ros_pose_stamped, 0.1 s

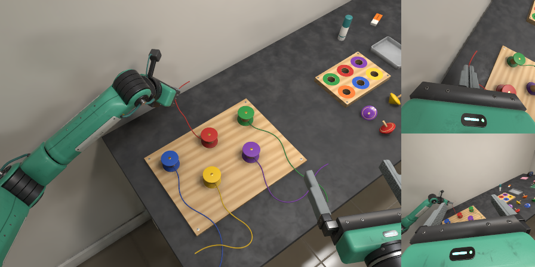R 496 -263 1221, 86 48 -13, 48 -87 -4, 110. L 796 184 908, 66 -18 -73, -26 -96 0, 1. Camera 203 -159 1712, 50 23 -84, 35 -94 -5
right_pose: {position: {x: 0.4965, y: -0.2629, z: 1.2214}, orientation: {x: -0.732, y: -0.174, z: -0.634, w: 0.181}}
right_gripper: {position: 0.1100}
left_pose: {position: {x: 0.7960, y: 0.1843, z: 0.9085}, orientation: {x: 0.922, y: -0.125, z: 0.363, w: 0.047}}
left_gripper: {position: 0.0010}

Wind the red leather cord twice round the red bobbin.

right_pose: {position: {x: 0.4965, y: -0.2632, z: 1.2213}, orientation: {x: -0.731, y: -0.174, z: -0.635, w: 0.181}}
left_pose: {position: {x: 0.8337, y: 0.1405, z: 0.9060}, orientation: {x: 0.914, y: -0.140, z: 0.376, w: 0.055}}
left_gripper: {position: 0.0000}
